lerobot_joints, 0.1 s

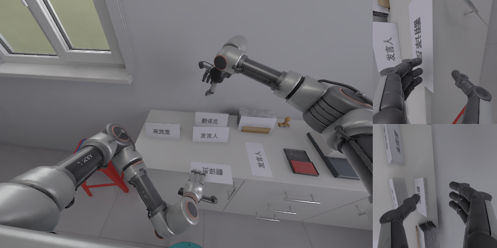R joints 87 15 -79 75 76 -71 56, 772 -24 276, 37 32 -87, 92 1 39, 60, tips 0 -40 145, 23 38 146, 0 38 147, -23 38 147. L joints 65 10 -136 122 -3 -96 131, 400 -13 -3, 74 -19 -65, -65 8 -76, 60, tips 0 44 145, 23 -35 147, 0 -33 146, -23 -34 147. Torso joints 643. Base. Camera 130 10 645, 70 8 -71, 12 -99 0
{"right_j1.pos": 87.4, "right_j2.pos": 15.3, "right_j3.pos": -79.3, "right_j4.pos": 75.1, "right_j5.pos": 75.8, "right_j6.pos": -71.1, "right_j7.pos": 55.6, "right_grip.pos": 48, "right_thumb_x.pos": 0.0, "right_thumb_y.pos": -40.2, "right_thumb_z.pos": 144.7, "right_index_x.pos": 23.0, "right_index_y.pos": 37.7, "right_index_z.pos": 146.3, "right_middle_x.pos": 0.0, "right_middle_y.pos": 37.8, "right_middle_z.pos": 146.7, "right_ring_x.pos": -23.0, "right_ring_y.pos": 37.6, "right_ring_z.pos": 146.8, "left_j1.pos": 65.2, "left_j2.pos": 9.9, "left_j3.pos": -136.1, "left_j4.pos": 122.4, "left_j5.pos": -3.2, "left_j6.pos": -96.0, "left_j7.pos": 130.8, "left_grip.pos": 47, "left_thumb_x.pos": 0.0, "left_thumb_y.pos": 44.4, "left_thumb_z.pos": 144.9, "left_index_x.pos": 23.0, "left_index_y.pos": -34.6, "left_index_z.pos": 146.9, "left_middle_x.pos": 0.0, "left_middle_y.pos": -32.9, "left_middle_z.pos": 146.5, "left_ring_x.pos": -23.0, "left_ring_y.pos": -34.0, "left_ring_z.pos": 146.8, "t1.pos": 643.1, "forward.pos": 0.0, "left.pos": 0.0, "turn_left.pos": 0.0}

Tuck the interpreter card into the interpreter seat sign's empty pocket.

{"right_j1.pos": 87.4, "right_j2.pos": 15.3, "right_j3.pos": -79.4, "right_j4.pos": 75.1, "right_j5.pos": 75.8, "right_j6.pos": -71.0, "right_j7.pos": 55.6, "right_grip.pos": 48, "right_thumb_x.pos": 0.0, "right_thumb_y.pos": -40.5, "right_thumb_z.pos": 144.8, "right_index_x.pos": 23.0, "right_index_y.pos": 38.0, "right_index_z.pos": 146.2, "right_middle_x.pos": 0.0, "right_middle_y.pos": 38.3, "right_middle_z.pos": 146.4, "right_ring_x.pos": -23.0, "right_ring_y.pos": 37.8, "right_ring_z.pos": 146.8, "left_j1.pos": 62.7, "left_j2.pos": 12.5, "left_j3.pos": -138.7, "left_j4.pos": 119.7, "left_j5.pos": -16.2, "left_j6.pos": -94.3, "left_j7.pos": 129.0, "left_grip.pos": 31, "left_thumb_x.pos": 0.0, "left_thumb_y.pos": 33.4, "left_thumb_z.pos": 144.9, "left_index_x.pos": 23.0, "left_index_y.pos": -22.6, "left_index_z.pos": 146.9, "left_middle_x.pos": 0.0, "left_middle_y.pos": -20.9, "left_middle_z.pos": 146.5, "left_ring_x.pos": -23.0, "left_ring_y.pos": -22.0, "left_ring_z.pos": 146.8, "t1.pos": 643.6, "forward.pos": 0.0, "left.pos": 0.0, "turn_left.pos": 0.0}
